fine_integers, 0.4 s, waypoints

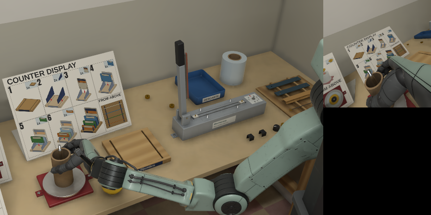R 293 726 117, 22 83 -52, 97 -26 0, 72, tips 20 10 149, 27 100 150, 5 102 150, -16 102 145. Camera -740 520 1101, 80 -8 -60, -7 -100 4
29276,72578,11662,-18346,-14097,-10319,7175,1986,983,14873,2719,9954,14978,540,10182,14982,-1623,10232,14545

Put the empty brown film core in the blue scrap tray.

29277,72576,11659,-18347,-14099,-10319,5878,1988,1598,14872,2717,9181,14979,543,9379,14985,-1621,9427,14547
